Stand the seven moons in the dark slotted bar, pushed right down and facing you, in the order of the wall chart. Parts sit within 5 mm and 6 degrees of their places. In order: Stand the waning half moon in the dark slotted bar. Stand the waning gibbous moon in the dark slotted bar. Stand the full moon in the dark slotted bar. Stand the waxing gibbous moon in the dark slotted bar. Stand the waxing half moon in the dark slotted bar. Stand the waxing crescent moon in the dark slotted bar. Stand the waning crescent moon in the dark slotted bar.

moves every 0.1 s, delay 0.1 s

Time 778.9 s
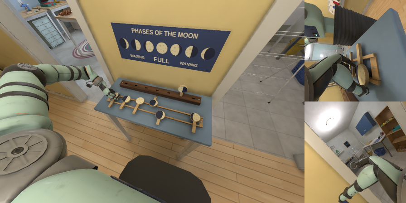C554 R586509310472505596596503527080t513490603i518589604m503590605e608501196 L430632361546585526451500587044t513499604i513422606m505463562e396551313 E520546

Lt500495500i500504500
Lt500496500i500504500
Lt500496500i500504500
Lt500496500i500504500
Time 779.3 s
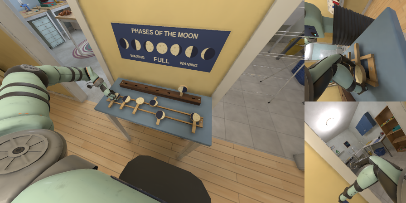C554 R586509310472505596596503528080t513490603i518589604m503590605e608501196 L430633361546585526451500587035t513493604i513428605m505463562e396552313 E520546

Lt500499500i500501500
Lt500496500i500505500m500500499
Lt501492500i501509500m500500497
Lt501490500i501511500
Lt501488499i501512499m500500497
Lm500500497
hold
Lm500500497
L501498499
hold
Lt500489499m500500498
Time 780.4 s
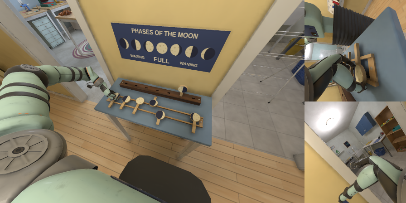C554 R586509310472505596596503527080t513490603i518589604m503590605e608501196 L430633361546585526451500587033t513492604i513429605m505463556e396552313 E520546

L501498498
hold
Lm500499498
L501492499501500499500
L503480498502500499500
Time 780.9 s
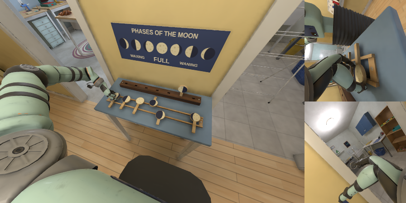C554 R586509310472505596596503527080t513490603i518589604m503590605e608501196 L430633361546585526451500587033t513492604i513430605m505463554e396552313 E520546

L513472496507501498500
L529470493515501495500
L542471491520500493500
L549474490522501493500
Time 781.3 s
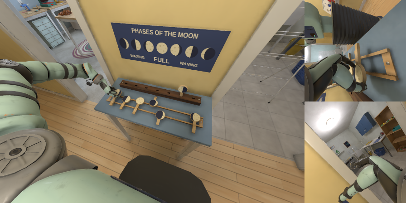C554 R586509310472505596596503528080t513490603i518589604m503590605e608501196 L437623360550579536452491587033t513492604i513430605m505462553e391544308 E520546

L553478490524501492500
L554481490524501491500
L554483489524501491500
L553485489525501491500
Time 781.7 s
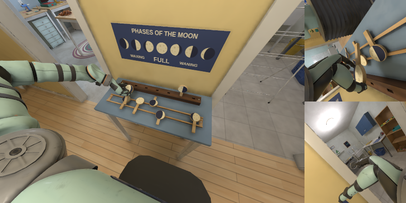C554 R586509310472505596596503527080t513490603i518589604m503590605e608501197 L460613357558556559450467580033t513492604i513430605m505462552e386539303 E520546

L554486489525501491500
L554488489525501492500
L553490491526501492500
L554491493526500491500
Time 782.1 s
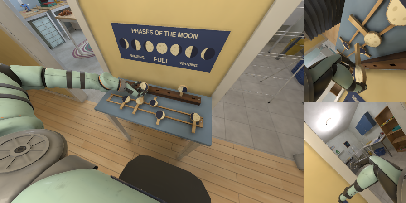C554 R586509310472505596596503527080t513490603i518589604m503590605e608501197 L484606353564523573446446564033t513492604i513430605m505462552e389545306 E520546

L554492497526500491500
L553495502526501491500e530554515
L547499508524501492500e531556509
L536503513521500493500e528552502
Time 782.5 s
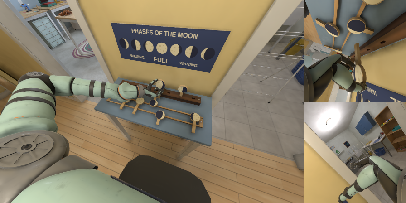C554 R586509310472505596596503527080t513490603i518589604m503590605e608501197 L507602352566485574438433541033t513492604i513430605m505462552e400563314 E520546

L525506515516500494500
L513510515509500496500
L504510511504499499500
L500506504502499500500
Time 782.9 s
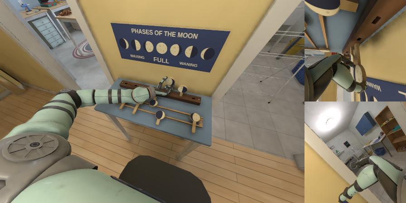C554 R586509310472505596596503527080t513490603i518589604m503590605e607501196 L519604359564463567432431526033t513492604i513430605m505462552e409582313 E520546

L500501500
hold
hold
L500500500
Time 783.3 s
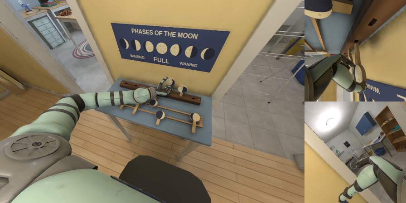C554 R586509310472505596596503528080t513490603i518589604m503590605e608501197 L519606360563462567432431524033t513492604i513430605m505462552e410585312 E520546

L500502500499500500500
L500504500
L500504500
L499504499
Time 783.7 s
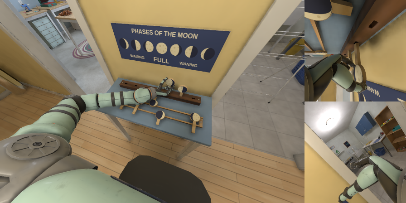C554 R586509310472505596596503527080t513490603i518589604m503590605e608501197 L520607361563462567432431525033t513492604i513430605m505462552e411587311 E520546

L499504499
L500503499
L500504499
L500504499
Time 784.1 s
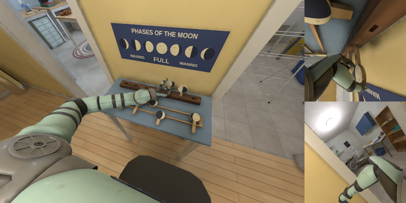C554 R586509310472505596596503528080t513490603i518589604m503590605e608501197 L520610361563462567432431525033t513492604i513430605m505462552e411590309 E520546

L500504499
L499504499
L499503499
L500503499
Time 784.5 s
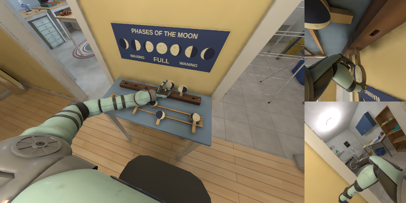C554 R586509310472505596596503528080t513490603i518589604m503590605e608501197 L520612361563462567432431525033t513492604i513430605m505462552e412594307 E520546

hold
Lt503488499i501509499
hold
L499500499
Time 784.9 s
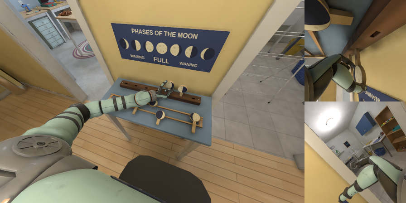C554 R586509310472505596596503528080t513490603i518589604m503590605e608501197 L520613361563462567432431525034t512493604i513431605m505462552e412595306 E520546

hold
Lt501489500i500507500
L500499498t501495500i500503500
Lt500501500i500499500
L500498498
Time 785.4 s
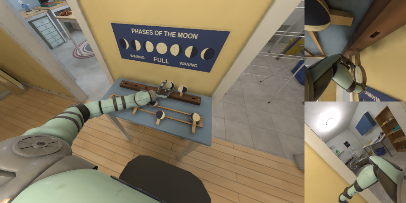C554 R586509310472505596596503527080t513490603i518589604m503590605e608501197 L520613361563462568432431525035t512494604i512431605m505462552e412595306 E520546

Lt500501500i500498500
Lt500502500i500497500
Lt500504500i500495500
Lt500506500i500493500m500501504
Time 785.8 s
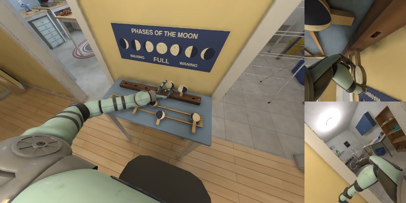C554 R586509310472505596596503527080t513490603i518589604m503590605e608501197 L520613360563462568432431525038t512496604i512429605m505462552e412595306 E520546

L499498499t500504500m500500505
Lt500501500m500500505
Lt501499500m500500505
Lm500500504
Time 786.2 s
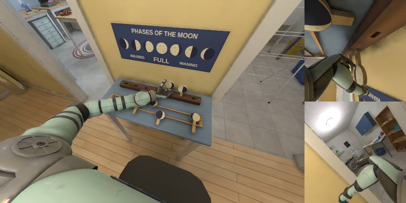C554 R586509310472505596596503528080t513490603i518589604m503590605e608501197 L519613360563462568432431525046t512501604i512422605m505462557e412595306 E520546

Lm500501504
L499497495500500499500
L495495484
L490493476497502500500
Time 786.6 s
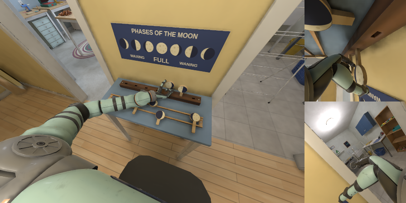C554 R586509310472505596596503527080t513490603i518589604m503590605e608501197 L519613360563462568432431525044t513500604i512422605m505463562e411595306 E520546

L485491473488505500500
L481491476481509500500
L478492485477511500500
L476494493474512502500
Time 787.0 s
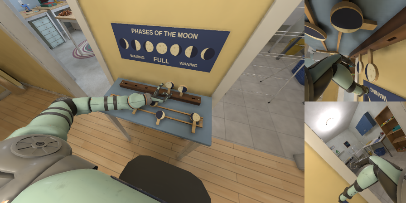C554 R586509310472505596596503528080t513490603i518589604m503590605e608501197 L513610350568473568434436540044t513500604i512422605m505464562e402585307 E520546

L474495498474513504500
L472496499475512506500
L470497499475511509500
L470498500475509512500
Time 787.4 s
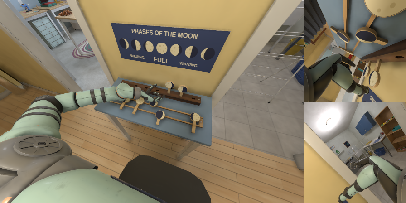C554 R586509310472505596596503528080t513490603i518589604m503590605e608501197 L502610348580503560448455572044t513500604i512422605m505464562e394577304 E520546

L470501500476506514500
L470504500477504517500
L471507500478501519500
L473510500478498520500
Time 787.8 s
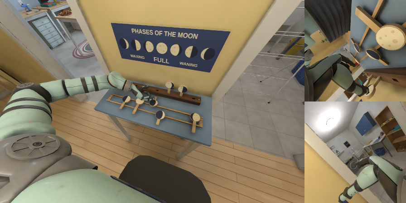C554 R586509310472505596596503527080t513490603i518589604m503590605e608501197 L489612347580540544463475589044t513500604i512422605m505464562e391564307 E520546

L474512501479496520500
L477512502481495519500
L481512503484494517500
L486511503487495514500
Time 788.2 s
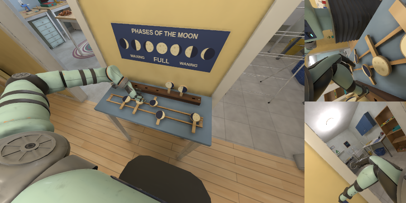C554 R586509310472505596596503527080t513490603i518589604m503590605e608501197 L477619347562572531462493592044t513500604i512422605m505464562e394557311 E520546

L491509502491496510500
L495506501494497506500
L498502500497498503500
hold
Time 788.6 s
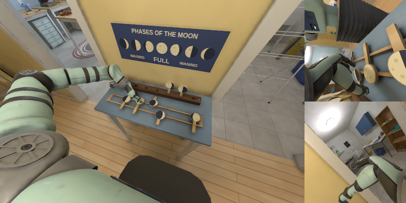C554 R586509310472505596596503527080t513490603i518589604m503590605e608501196 L472624349548585522457500590044t513500604i512422605m505464562e397557313 E520546

hold
L501507499501501501500
L501515499
L501515499
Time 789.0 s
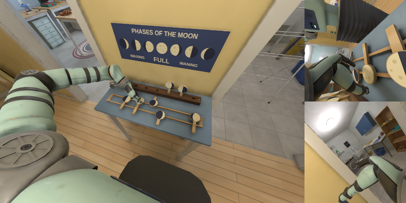C554 R586509310472505596596503528080t513490603i518589604m503590605e608501197 L472626349547586522457500590044t513500604i512422605m505464562e398558314 E520546

L500512499t500496500i501503500
L499509499t500494500i501506500
L500505498i500506500
L500502498t500495500i500506500
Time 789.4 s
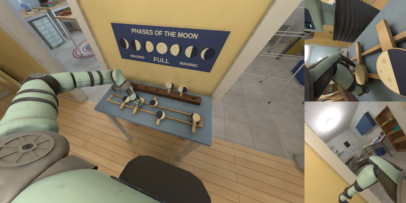C554 R586509310472505596596503527080t513490603i518589604m503590605e608501196 L472632349547586522457500590040t513497604i513424605m505464562e399561314 E520546

Lt500495500i500506500
Li500505500
L500498500t500498500i500503500
Lt500494500i500507500m500500499
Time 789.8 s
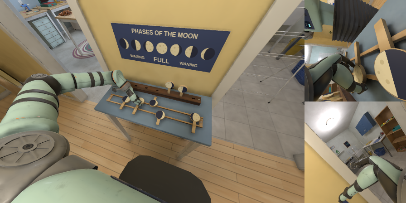C554 R586509310472505596596503528080t513490603i518589604m503590605e608501197 L472633348546586522457500590034t513493604i513429605m505464562e399562314 E520546

Lt501489500i501511500m500500497
hold
Lt501488499i501512499m500500497
Lm500500497
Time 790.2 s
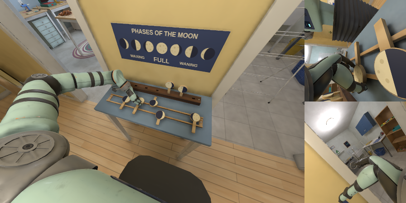C554 R586509310472505596596503527080t513490603i518589604m503590605e608501197 L472633349547586522457500590033t513493604i513430606m505463559e399562314 E520546

hold
L500497499m500500497
L500487498502500500500
L501476498504501499500
L505471500510505496500m500500498
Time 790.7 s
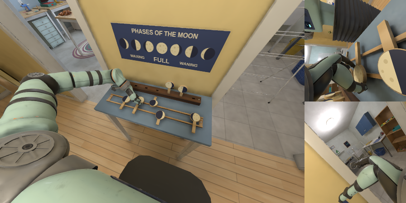C554 R586509310472505596596503528080t513490603i518589604m503590605e608501196 L472629348547585524457498590033t513493604i513431605m505463556e398560313 E520546

L509470501517508493500
L512472502520509490500
L514475503522509489500m500499499
L515478503523508488500
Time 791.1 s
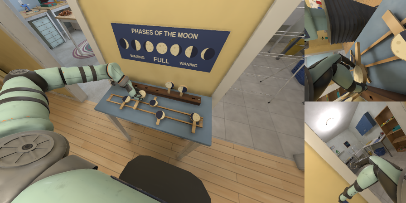C554 R586509310472505596596503528080t513490603i518589604m503590605e608501197 L477617350560571538467479592033t513493604i513431605m506463554e394555311 E520546

L515481503523507487500
L514483503523505486500
L514484503523502485500
L515486503523500485500
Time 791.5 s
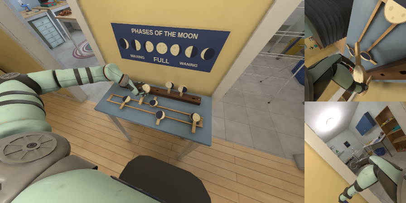C554 R586509310472505596596503528080t513490603i518589604m503590605e608501197 L484608352575541552468454583034t513493604i513431605m505462553e390555308 E520546

L516488503524498486500
L516490505524495486500
L517493507523493486500
L518495511523491487500
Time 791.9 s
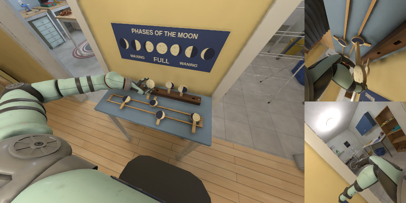C554 R586509310472505596596503528080t513490603i518589604m503590605e608501197 L492602355577503563453436561034t513493604i513431605m505462553e388563304 E520546

L518497514523490488500
L516501516520491491500
L512506517516492493500
L509509515510495495500
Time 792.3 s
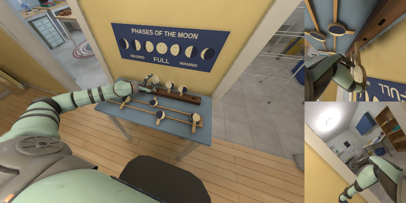C554 R586509310472505596596503527080t513490603i518589604m503590605e608501197 L499601362567470568436430532034t513493604i513431605m505462553e393579303 E520546

L505511512505497498500
L502507506502498499500
hold
L500500499
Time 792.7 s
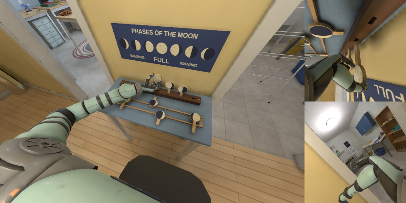C554 R586509310472505596596503527080t513490603i518589604m503590605e608501197 L501604367563463568432430524034t513493604i513431605m505462553e399593299 E520546

hold
hold
L500501499
L500504499
L500504499
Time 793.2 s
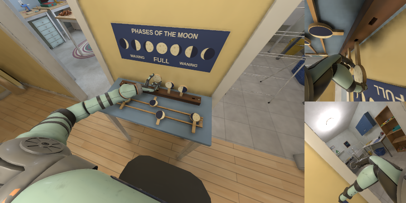C554 R586509310472505596596503528080t513490603i518589604m503590605e608501197 L501605367563463568432430524034t513493604i513431605m505462553e400594298 E520546

L500503500
L500504499
L499504499
L499504499
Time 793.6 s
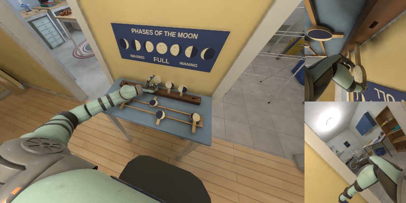C554 R586509310472505596596503527080t513490603i518589604m503590605e608501197 L501608367563463568432430524034t513493604i513431605m505462553e401597297 E520546

L500504499
L500503499
L500503499
L500504499
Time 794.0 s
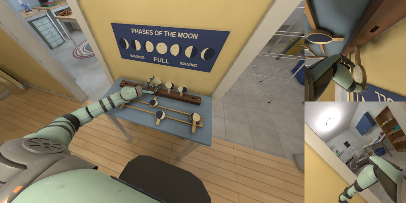C554 R586509310472505596596503527080t513490603i518589604m503590605e608501197 L501610367563463568432430524034t513493604i513431605m505462553e402599295 E520546

L500504499
hold
hold
hold
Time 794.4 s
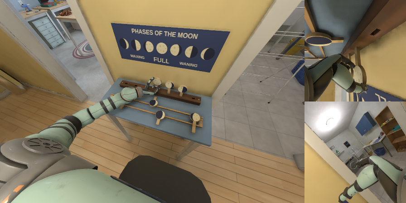C554 R586509310472505596596503527080t513490603i518589604m503590605e608501197 L501612367563463568432430524034t513494604i513431605m505462553e403601294 E520546

Lt501490500i501508499
L499499498t500497500i500502500
Lt500501500i500499500
Lt500501500i500498500
Lt500501500i500498500
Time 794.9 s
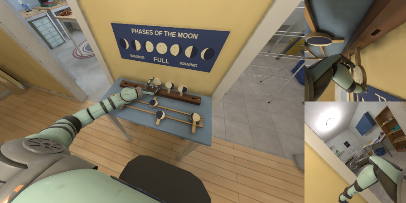C554 R586509310472505596596503527080t513490603i518589604m503590605e608501197 L501612367563463569432430524036t512496604i512431605m505462553e403601294 E520546

Lt500502500i500497500
Lt500505500i500493500m500500501
Lt500505500i500492500m500501505
Lt500503500m500501506
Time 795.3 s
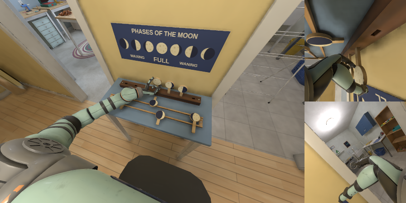C554 R586509310472505596596503527080t513490603i518589604m503590605e608501197 L501612367563463569432430524042t512499604i512426605m505462554e403601294 E520546

Lt501501500m500501506
Lm500500505
hold
Lt500499500
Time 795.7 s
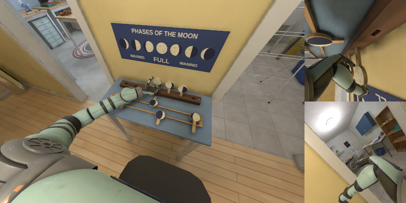C554 R586509310472505596596503528080t513490603i518589604m503590605e608501197 L501612367563463568432430524046t513501604i512421605m505464561e403601294 E520546

hold
hold
hold
hold
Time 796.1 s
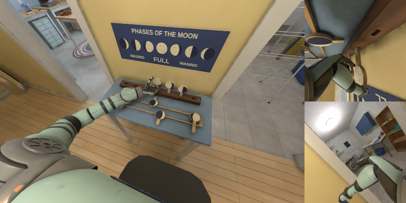C554 R586509310472505596596503527080t513490603i518589604m503590605e608501197 L501612367563463568432430524045t513500604i512421605m505463562e403601294 E520546

hold
L496496488
L493493476499501500500
L493491470494506502500
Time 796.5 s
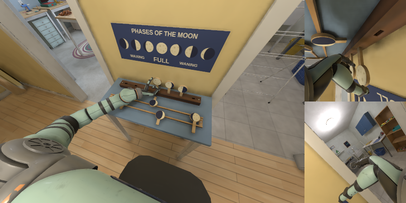C554 R586509310472505596596503528080t513490603i518589604m503590605e608501197 L499611363563463569432430524045t513500604i512421605m505463562e401600293 E520546

L496491468489512505500
L506492472485516507500
L517493477482518509500
L524494480481518511500
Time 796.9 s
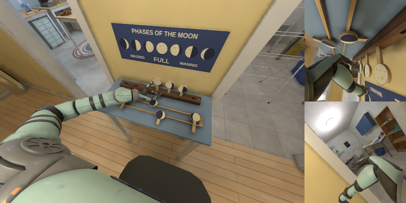C554 R586509310472505596596503527080t513490603i518589604m503590605e608501197 L501609351577481561445432548045t513500604i512421605m505463562e393586298 E520546

L527495481481517513500
L530495479480515515500
L532495477480512517500
L535498476481507518500
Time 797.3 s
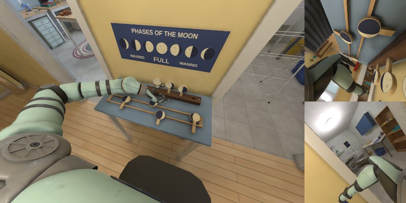C554 R586509310472505596596503527080t513490603i518589604m503590605e608501197 L513609341589513543472443577045t513500604i512421605m505463562e400572312 E520546

L537501475481503518500
L538503475481499518500
L537506475481494518500
L536508476481490516500
